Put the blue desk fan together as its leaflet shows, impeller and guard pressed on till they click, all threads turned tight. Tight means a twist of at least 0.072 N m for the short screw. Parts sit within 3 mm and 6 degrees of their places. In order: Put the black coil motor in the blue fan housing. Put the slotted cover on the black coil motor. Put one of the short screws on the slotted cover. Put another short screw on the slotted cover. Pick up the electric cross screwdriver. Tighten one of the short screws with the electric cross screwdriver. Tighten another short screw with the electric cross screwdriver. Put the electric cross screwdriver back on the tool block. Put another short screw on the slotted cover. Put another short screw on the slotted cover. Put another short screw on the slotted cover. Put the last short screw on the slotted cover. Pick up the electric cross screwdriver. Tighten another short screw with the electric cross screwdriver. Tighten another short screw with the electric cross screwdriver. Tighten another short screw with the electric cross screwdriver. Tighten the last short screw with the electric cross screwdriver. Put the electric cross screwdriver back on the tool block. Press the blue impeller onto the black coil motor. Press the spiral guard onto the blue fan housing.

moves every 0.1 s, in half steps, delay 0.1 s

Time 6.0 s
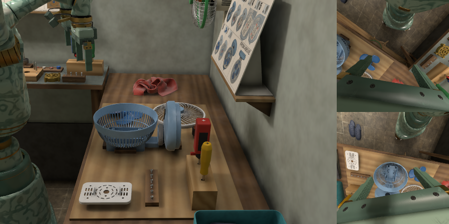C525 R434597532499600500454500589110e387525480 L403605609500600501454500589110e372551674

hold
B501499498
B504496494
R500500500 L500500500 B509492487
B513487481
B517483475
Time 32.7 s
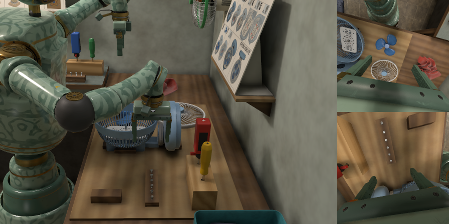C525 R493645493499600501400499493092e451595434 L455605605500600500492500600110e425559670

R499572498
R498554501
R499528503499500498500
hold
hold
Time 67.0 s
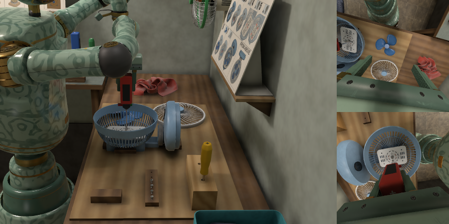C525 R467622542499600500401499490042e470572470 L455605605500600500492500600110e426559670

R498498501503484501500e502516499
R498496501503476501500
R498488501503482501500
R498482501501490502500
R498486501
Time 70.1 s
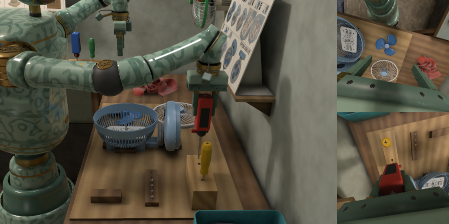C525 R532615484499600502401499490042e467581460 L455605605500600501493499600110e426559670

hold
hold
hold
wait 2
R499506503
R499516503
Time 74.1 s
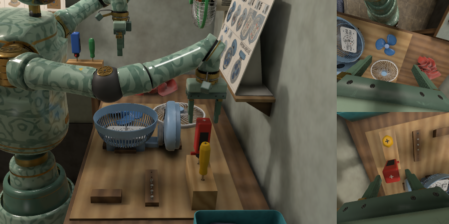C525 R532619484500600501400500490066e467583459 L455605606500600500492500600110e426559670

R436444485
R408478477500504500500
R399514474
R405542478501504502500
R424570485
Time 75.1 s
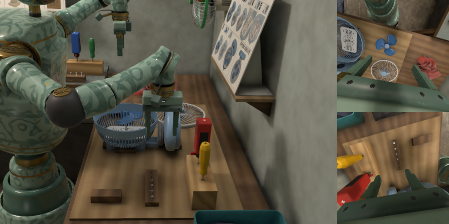C525 R501629477500600500400500495066e447590430 L455605605500600500492500600110e426559670

R477600495
R479592494500502500500
R484572497
R489552499
R496528499
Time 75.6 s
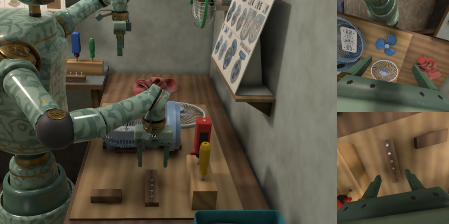C525 R495658475500600500400500496066e441602427 L455605605500600500492500600110e426559670

hold
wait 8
R500500500
hold
hold
hold
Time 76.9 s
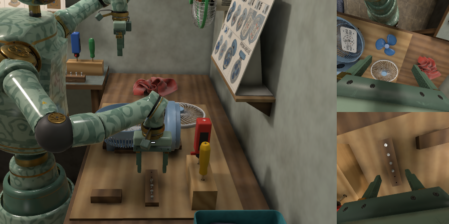C525 R495662475500600500400500496066e441604427 L455605605500600500493500600110e426559670

R500512500500500500460
R500526500500500500460
R500532500500500500460
R500530500499500498490
R498530501
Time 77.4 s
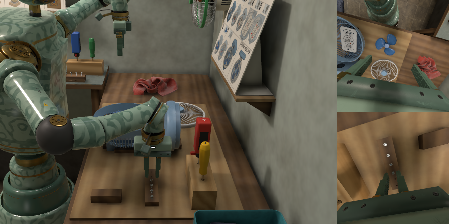C525 R495667475500600500400500496020e441606428 L455605605500600500492500600110e426559670

R500526500
R500516500
hold
hold
hold
R499498498500500500487
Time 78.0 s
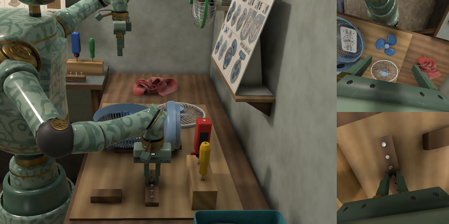C525 R495672475500600500400500496020e440608429 L455605605500600500492500600110e426559670

hold
hold
R498500501
R498500501500500500497
R498500501500500500505
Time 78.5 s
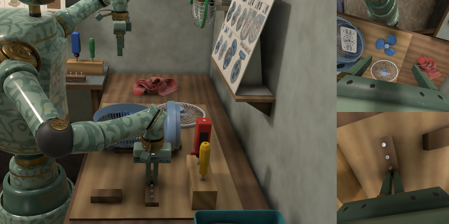C525 R495672475500600500400500496008e440608429 L455605605500600500492500600110e426559670

hold
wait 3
R500480500
R499456504
R494432521
R489418537
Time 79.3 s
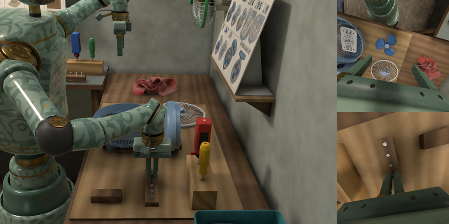C525 R495666476500600500400500496008e441606428 L455605605500600501492500600110e426559670

R486408549
R485406557501500502500
R482412569
R477424579
R473446593
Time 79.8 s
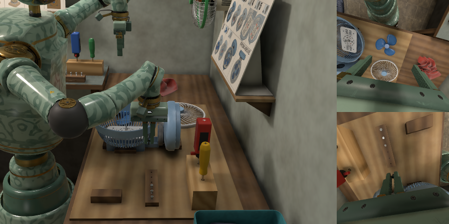C525 R491644489500600500400500496008e448596432 L455605605500600501492499600110e426559670

R472466602
R472484608
R470498609
R471518604503500501500e544514576
R473540593e534534571
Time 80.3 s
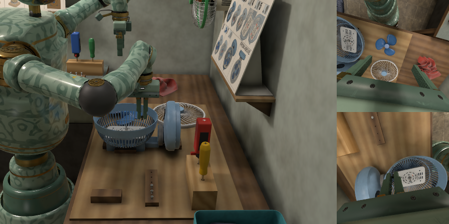C525 R483637519500600500400500496008e462590448 L455605605500600501492499600110e426559670

R484568560e515552548
R493584525e498564520
R497578505
R497560499
R499532498
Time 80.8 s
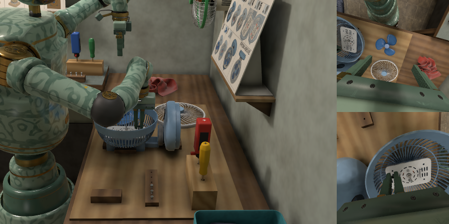C525 R480654530499600501400499496008e465602459 L455605605500600501493499600110e426559670

hold
hold
hold
R500500500
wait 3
R501506502
R501514504
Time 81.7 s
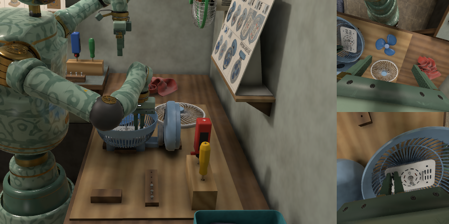C525 R480657530499600501400499496008e464605459 L455605605500600500492500600110e426559670

R501516502
R500512500
R500510500
R498510501
hold
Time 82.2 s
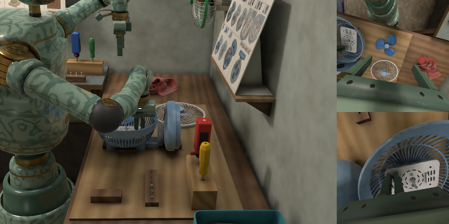C525 R481661530499600501400499496008e464608460 L455605605500600500492500600110e426559670

hold
R498500501500500500512
hold
R500500500
hold
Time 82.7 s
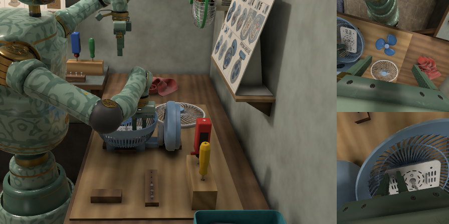C525 R480662530499600501400499496020e464608460 L455605606500600500492500600110e426559670

hold
hold
R500472500
R499444498
R501420489
R505414475
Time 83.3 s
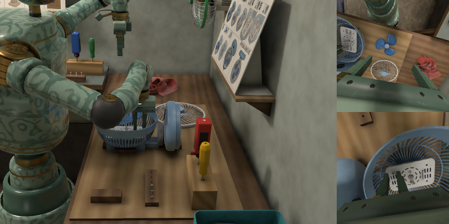C525 R481656530499600501400499496020e465604459 L455605605500600500492500600110e426559670

R512430446e488458456
R520458418
R523482402
R524494398
R522502398
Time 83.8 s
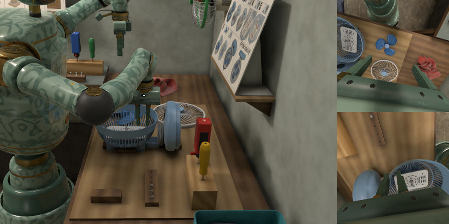C525 R485641511499600501400499496020e460595446 L455605605500600500493500600110e426559670

R524508398
R523522402
R522536407
R519552416497500499500
R517564423
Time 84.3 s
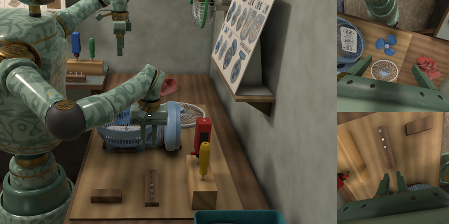C525 R492647485499600501400499496020e447597431 L455605605500600500492500600110e426559670

R514570434
R512568446
R509556463
R505542477
R501524489
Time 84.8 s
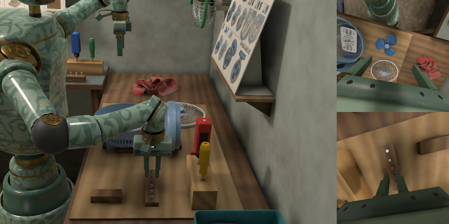C525 R496664471500600500400500496020e439604426 L455605605500600500492500600110e426559670

hold
hold
hold
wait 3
R498510501
R498520501
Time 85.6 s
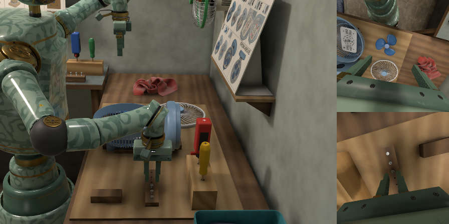C525 R496666470500600500400500496020e438605426 L455605605500600500493500600110e426559670

R500524500
R500522500
R498512501
R498504501
hold
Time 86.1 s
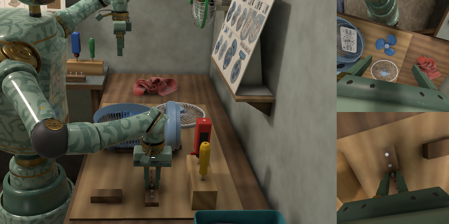C525 R496671470500600500400500496020e438608427 L455605605500600500493500600110e426559670

hold
R498500501500500500487
hold
hold
R500498500
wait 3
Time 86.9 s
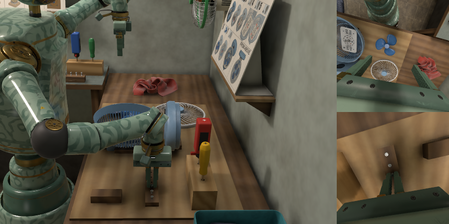C525 R495671470500600500400500496008e438608427 L455605605500600500492500600110e426559670

R500480500
R499458504
R495440523
R491428543
R489418556
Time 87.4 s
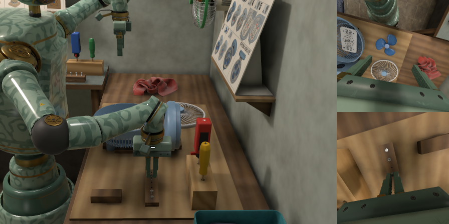C525 R495662473500600500400500496008e439605426 L455605605500600501492499600110e426559670

R487416563
R487418569
R485424576
R482438586
R480452595
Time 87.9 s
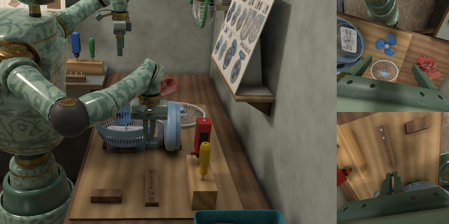C525 R491642489500600500400500496008e448596432 L455605605500600501492499600110e426559670

R480468601
R479484605
R478494606e549496574
R478498606e545500580
R478502608
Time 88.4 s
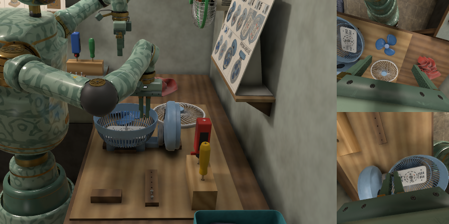C525 R485635519500600499400500496008e462590449 L455605605500600501492499600110e426559670

R479506605
R480522599
R482544588
R488568554e505558547
R496582520
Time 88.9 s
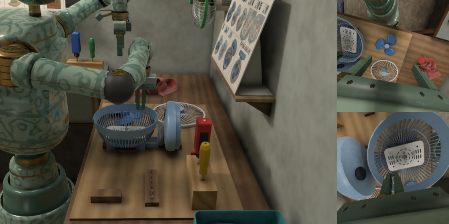C525 R480642545499600499400499496008e471591472 L455605606500600501492499600110e426559670

R499576503
R499556498
R499530498
hold
hold
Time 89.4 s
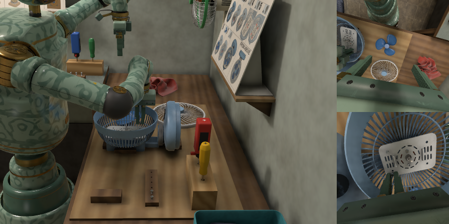C525 R480657546499600500400499496008e469605475 L455605606500600500493500600110e426559670

hold
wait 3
R498506501
R497514499
R497516499
R497512499
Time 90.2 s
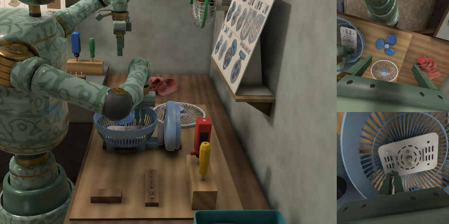C525 R480659546499600500400499496008e469606474 L455605606500600500492500600110e426559670

R498510501
R500510500
R500506500
hold
hold
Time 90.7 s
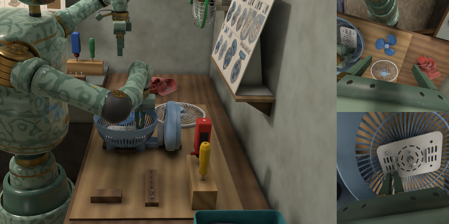C525 R480661546499600500400499496008e468608474 L455605605500600500492500600110e426559670

R498498501500500500512
hold
hold
hold
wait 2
R499470498
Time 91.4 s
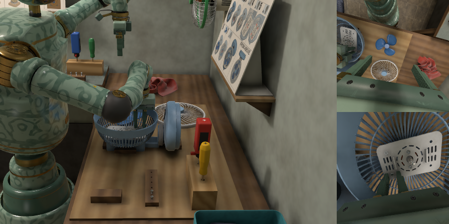C525 R480661546499600500400499496020e468608474 L455605605500600500492500600110e426559670

R499438496
R503414484
R505412465
R512434433e491460440
R517462404e475488416
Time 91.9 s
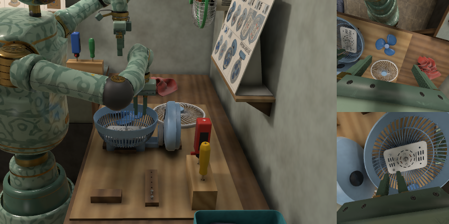C525 R481643540500600500400500496020e470595471 L455605606500600500492500600110e426559670

R521486390e465498406
R522496386e457502407
R520500386
R520500386
R520506386
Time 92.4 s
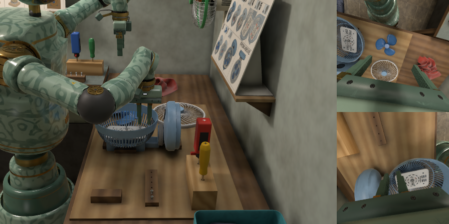C525 R486640511500600501400500495020e461594447 L455605606500600500492500600110e425559670

R521512388
R520526393
R517538398
R517552404
R515564409
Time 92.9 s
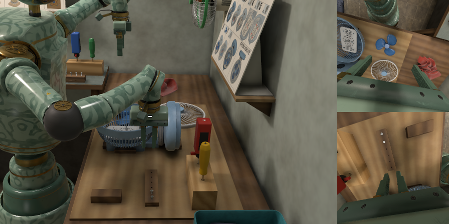C525 R492647483500600501400500496020e446597430 L455605605500600500492500600110e425559670

R513570418
R513566429
R509556449
R504546467
R502526487
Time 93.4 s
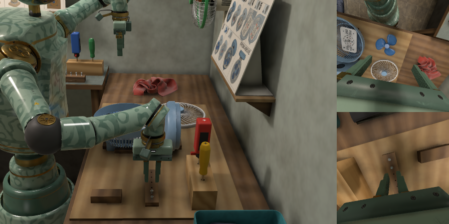C525 R496664464500600500400500496020e436603424 L455605605500600500492500600110e425559670

hold
R501498502
hold
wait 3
R498510501
R500522500
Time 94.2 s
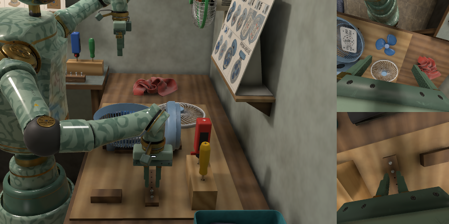C525 R496666463500600500400500496020e436604424 L455605605500600500492500600110e426559670

R500526500500498500500
R498522501
R497512499
hold
hold
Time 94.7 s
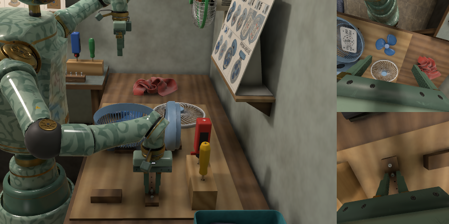C525 R496671463500600500400500495020e436607425 L455605605500600500492500600110e426559670

hold
R500498500500500500487
hold
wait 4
R498480501
R497460505
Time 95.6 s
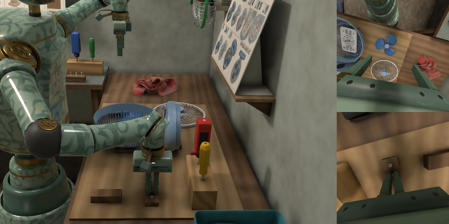C525 R496671463500600500400500495008e436607425 L455605605500600500492500600110e426559670

R488440523
R479430545
R470422558
R468418563
R465420568
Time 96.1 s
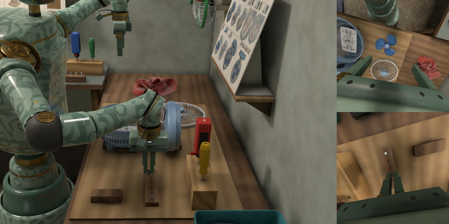C525 R492656471500600500400500495008e437601424 L455605605500600501492500600110e426559670

R465424572503500501500
R460434578
R457446588
R452464593
R452480598
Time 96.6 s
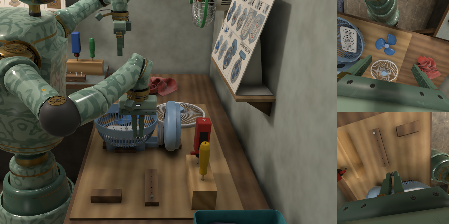C525 R482637491500600501400500495008e446593429 L455605605500600501492499600110e426559670

R450490598
R448496599
R449498601e556496576
R449500601
R450502600
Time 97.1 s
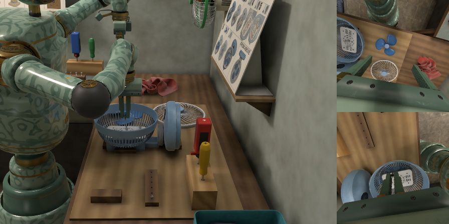C525 R468635517500600500400500495008e460589446 L455605605500600501492499600110e426558670

R450506598
R452522593
R459542581e523536585
R474568550
R488584523
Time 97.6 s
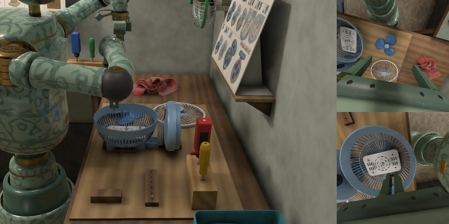C525 R457638539500600500400500495008e471590471 L455605606500600501492499600110e426559670

R497576505
R498556501
R500530500502500499500
hold
hold
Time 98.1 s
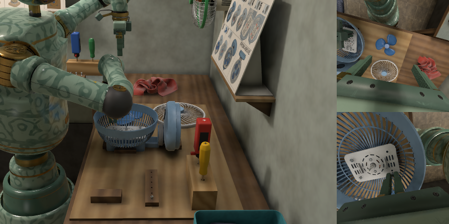C525 R454656544499600501400499495008e469604473 L455605605500600500493500600110e426559670

R499500498
hold
hold
hold
R499506498
R499514498
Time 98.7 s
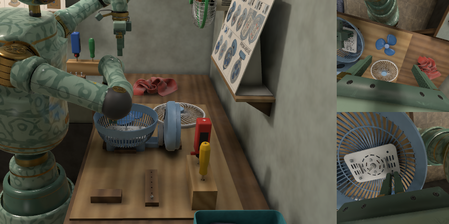C525 R454656544499600501400499495008e469604473 L455605605500600500492500600110e426559670

R499516498
R500514500
R498512501
R498510501e496516499
R500506500
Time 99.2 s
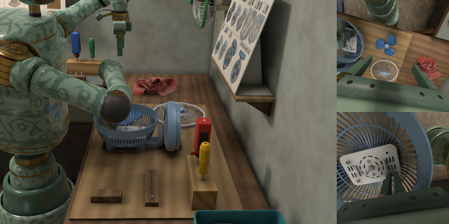C525 R454660544499600501400499495008e468607472 L455605606500600500492500600110e426559670

hold
hold
hold
R497498499500500500512
hold
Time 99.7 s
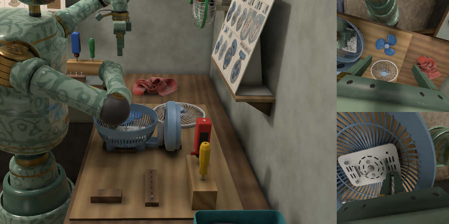C525 R455661544499600501400499495008e468609472 L455605605500600500492500600110e426559670

hold
R500500500
hold
hold
hold
R498472501
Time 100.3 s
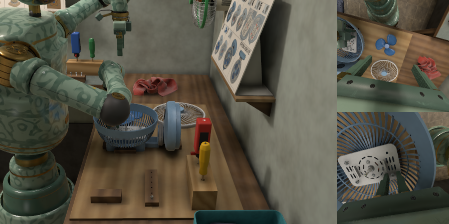C525 R454661544499600501400499495020e468609472 L455605605500600500492500600110e426559670

R499442498
R505420490
R512414477
R523432448e493452446
R534458422e477478417
